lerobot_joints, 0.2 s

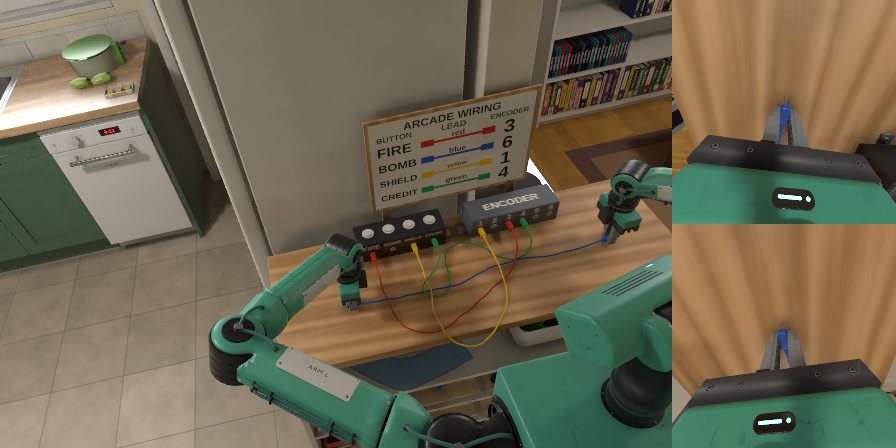R joints 101 56 -114 95 -85 75 -54, 605 -372 12, 0 0 -100, -100 -3 0, 12. L joints 105 55 -118 102 -85 72 -52, 582 336 12, 0 0 -100, 99 -11 0, 12. Torso joints 619. Base. Camera -211 376 1130, 70 -3 -72, -18 -98 -13
{"right_j1.pos": 101.1, "right_j2.pos": 56.4, "right_j3.pos": -113.9, "right_j4.pos": 95.4, "right_j5.pos": -85.0, "right_j6.pos": 74.6, "right_j7.pos": -54.4, "right_grip.pos": 11, "left_j1.pos": 104.7, "left_j2.pos": 54.7, "left_j3.pos": -118.3, "left_j4.pos": 101.6, "left_j5.pos": -85.0, "left_j6.pos": 72.3, "left_j7.pos": -52.0, "left_grip.pos": 11, "t1.pos": 618.8, "forward.pos": 0.0, "left.pos": 0.0, "turn_left.pos": 0.0}

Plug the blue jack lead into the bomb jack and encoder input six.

{"right_j1.pos": 101.6, "right_j2.pos": 56.6, "right_j3.pos": -113.6, "right_j4.pos": 95.8, "right_j5.pos": -84.9, "right_j6.pos": 74.7, "right_j7.pos": -55.3, "right_grip.pos": 0, "left_j1.pos": 105.7, "left_j2.pos": 54.5, "left_j3.pos": -119.0, "left_j4.pos": 101.6, "left_j5.pos": -84.4, "left_j6.pos": 72.3, "left_j7.pos": -53.0, "left_grip.pos": 0, "t1.pos": 618.7, "forward.pos": 0.1, "left.pos": 0.0, "turn_left.pos": 0.0}
